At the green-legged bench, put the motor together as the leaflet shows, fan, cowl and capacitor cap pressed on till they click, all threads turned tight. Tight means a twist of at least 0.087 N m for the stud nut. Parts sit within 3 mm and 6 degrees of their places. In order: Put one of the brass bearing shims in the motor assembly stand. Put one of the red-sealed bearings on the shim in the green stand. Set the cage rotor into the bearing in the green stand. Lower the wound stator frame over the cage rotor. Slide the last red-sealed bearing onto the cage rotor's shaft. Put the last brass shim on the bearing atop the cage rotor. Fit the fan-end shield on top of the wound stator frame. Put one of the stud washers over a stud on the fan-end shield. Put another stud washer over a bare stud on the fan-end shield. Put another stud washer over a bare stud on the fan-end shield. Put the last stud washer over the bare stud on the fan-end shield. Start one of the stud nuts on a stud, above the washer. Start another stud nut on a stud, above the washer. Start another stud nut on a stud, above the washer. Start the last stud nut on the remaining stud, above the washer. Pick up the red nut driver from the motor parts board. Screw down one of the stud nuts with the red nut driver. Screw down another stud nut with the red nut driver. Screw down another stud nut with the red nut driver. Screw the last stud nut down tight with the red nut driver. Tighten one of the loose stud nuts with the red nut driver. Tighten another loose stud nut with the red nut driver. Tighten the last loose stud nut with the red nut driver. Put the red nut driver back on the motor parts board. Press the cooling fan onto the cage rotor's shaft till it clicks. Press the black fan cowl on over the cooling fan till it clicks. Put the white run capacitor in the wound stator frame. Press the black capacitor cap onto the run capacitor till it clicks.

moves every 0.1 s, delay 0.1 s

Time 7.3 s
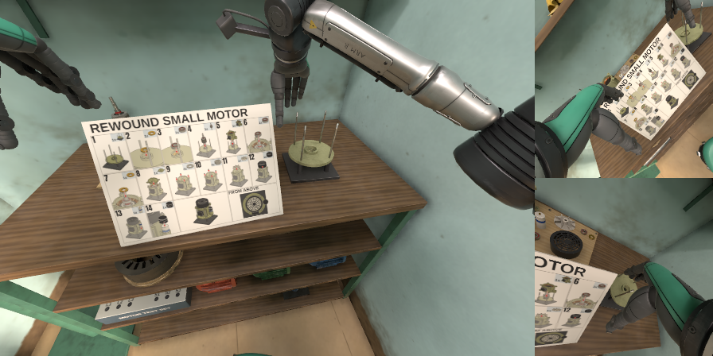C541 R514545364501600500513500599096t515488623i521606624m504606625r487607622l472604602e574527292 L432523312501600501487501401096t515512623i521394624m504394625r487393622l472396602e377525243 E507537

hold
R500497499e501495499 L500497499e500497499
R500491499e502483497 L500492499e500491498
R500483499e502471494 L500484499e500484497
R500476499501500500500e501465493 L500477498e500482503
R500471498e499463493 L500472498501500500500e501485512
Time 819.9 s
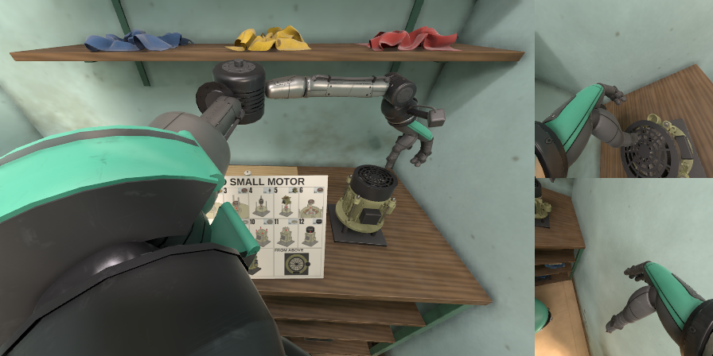C539 R609522184500600500576500565096t515488623i521606624m504606625r487607622l472604602e566535116 L597574363500600502402500479066t515492624i523411625m506411625r490460566l478461560e490524347 E557539

L455501521506485502500t501486499i500504500m500504500r500500499l500500499
L455502521505485503500t500499500r499500500l501500500
L455504521505485503500t500499500m500505500
L455509521505485504500t500498500i500503500
L455514521505485504500t500502500
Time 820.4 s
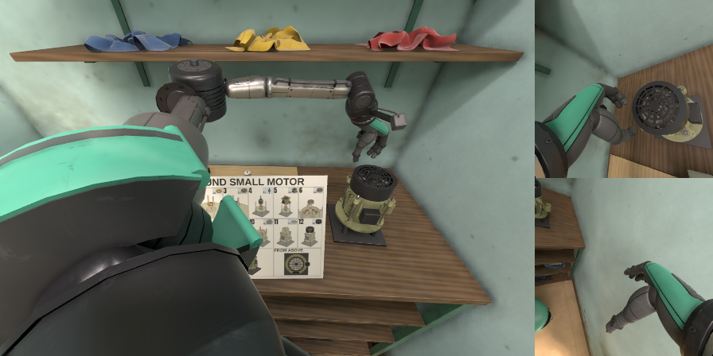C539 R609523184500600500576500565096t515488623i521606624m504606625r487607622l472604602e565535116 L576575373495599509410500456049t515482624i523419625m506418625r490460566l479461560e470524348 E557539

L456517521505485504500r501500500
L456518521505485504500
L456518521504485505500
L456518521504485505500
L456518521504485505500
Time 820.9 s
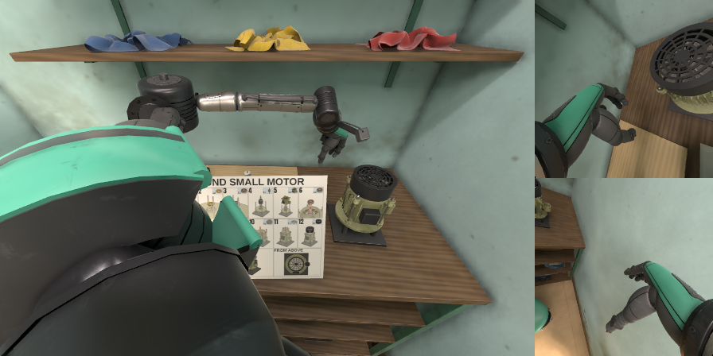C539 R609523184500600500576500565096t515488623i521606624m504606625r487607622l472604602e565535116 L550583385485598516427500432050t515485624i524421626m506420625r490460566l479461560e455530346 E557539

L456519522504485505500
L456519522504485505500
L456520522504485505500
L456521522503485505500
L456522522503485505500
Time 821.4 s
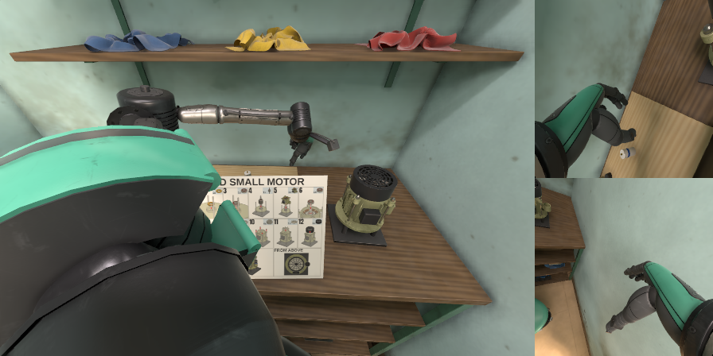C539 R609523184500600500576500565096t515488623i521606624m504606625r487607622l472604602e565535116 L527593396473595517447500415050t515485624i524421626m506420625r490460566l479461560e446534343 E557539

L456522522503485506500
L456523522502485506500
L457522522502486506500
L459521521502486506500
L463519519502487505500
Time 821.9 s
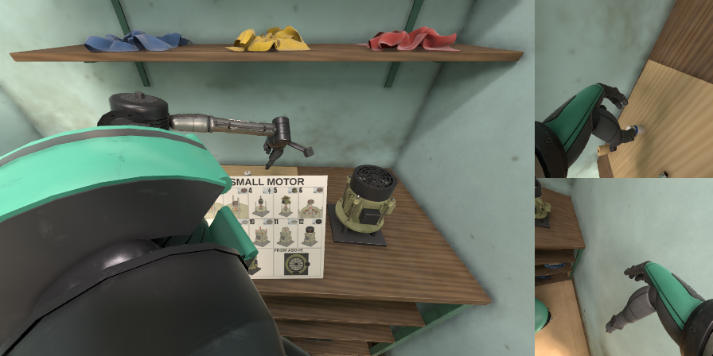C539 R609523184500600500576500565096t515488623i521606624m504606625r487607622l472604602e565535116 L504605407460591511471499404050t515485624i524421626m506420625r490460566l479461560e442536341 E557539

L467517517501489504500
L472514514501491504500
L477512511501492503500
L483509508501494503500
L488506506500496502500
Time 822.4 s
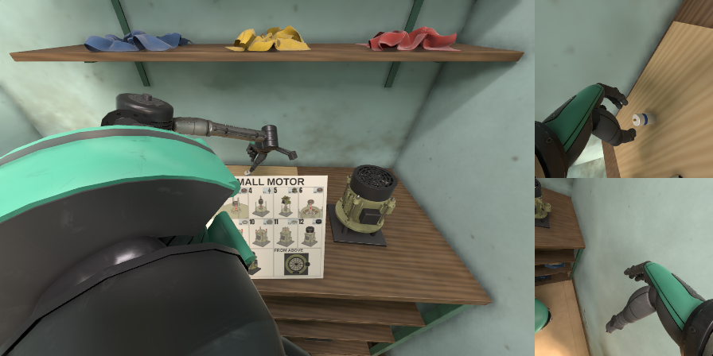C539 R609523184500600500576500565096t515488623i521606624m504606625r487607622l472604602e565535116 L487613414452588504490500400050t515485624i524421626m506420625r490460566l479461560e444537342 E557539

L493503505500497501500
L495502503
L497502501
hold
hold
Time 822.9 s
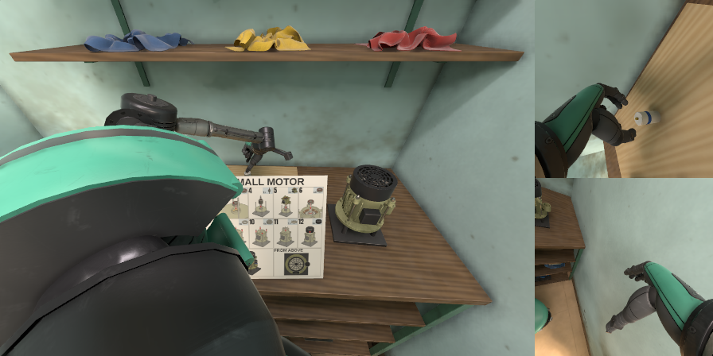C539 R609523184500600500576500565096t515488623i521606624m504606625r487607622l472604602e565535116 L483615416450587502495500400050t515485624i524421626m506420625r490460566l479461560e445537342 E557539

L500499500
hold
hold
hold
L501500500
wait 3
L497505498
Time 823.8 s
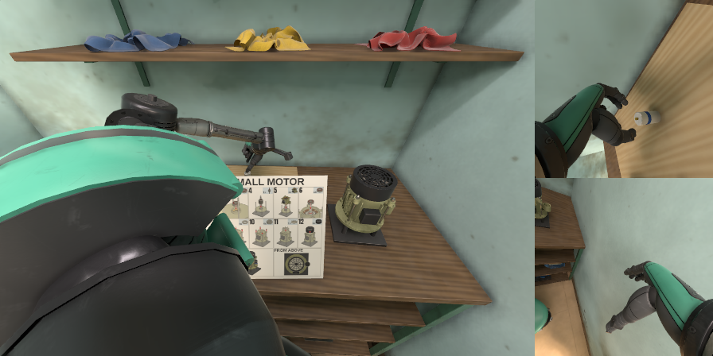C539 R609523184500600500576500565096t515488623i521606624m504606625r487607622l472604602e565535116 L483615417450587502495500400050t515485624i524421626m506420625r490460566l479461560e445537342 E557539

L494512497500500501500
L495519497
L498521499
L500518500
L501513500
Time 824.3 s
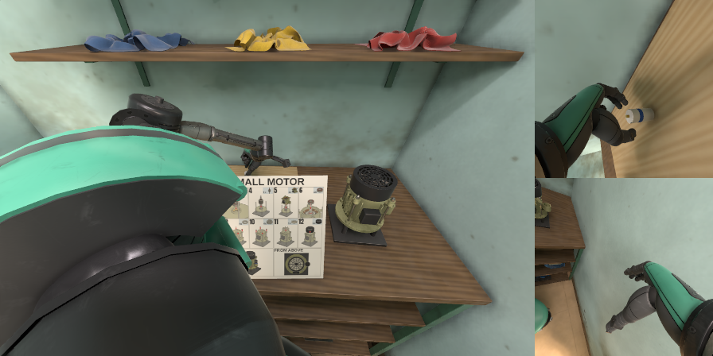C539 R609523184500600500576500565096t515488623i521606624m504606625r487607622l472604602e565535116 L482621416449586502495500400050t515485624i524421626m506420625r490460566l479461560e446538343 E557539

L500508500
L500505500
hold
hold
hold
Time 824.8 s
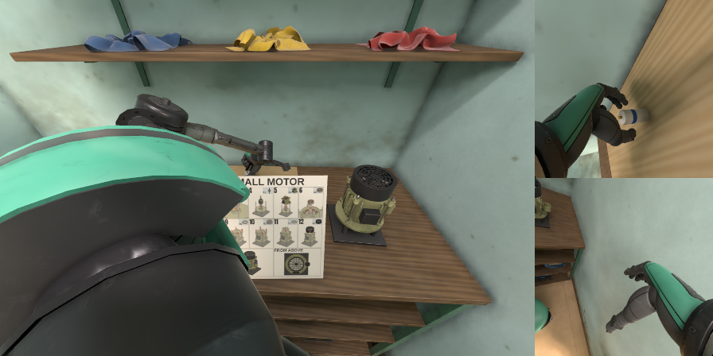C539 R609523184500600500576500565096t515488623i521606624m504606625r487607622l472604602e565535116 L482626416449586502495500400050t515485624i524421626m506420625r490460566l479461560e448538344 E557539

Lt500495500i500505500m500505500
hold
Li500505500m500505500
Lt500496500i500505500m500505500
Lt500496500i500505500m500505500
Li500505500m500505500
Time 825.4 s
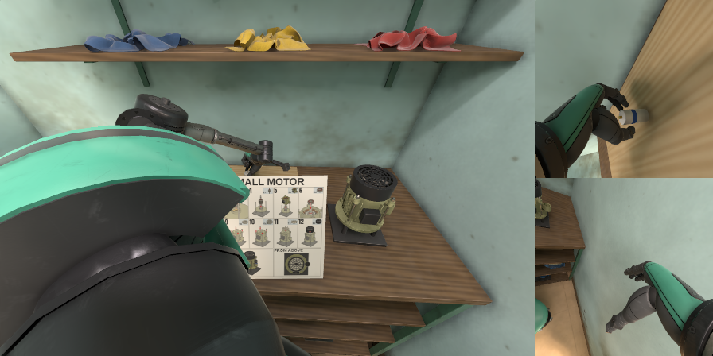C539 R609523184500600500576500565096t515488623i521606624m504606625r487607622l472604602e565535116 L482626416450586502495500400039t515481624i524426626m506426625r490460566l479461560e448538344 E557539

Lt500496500i500506500m500505500
Lt500496500i500506500m500505500
Lt500496500i500506500m500505500
Lt500496500i500503500m500505500
Lt500501500i500501500m500505500
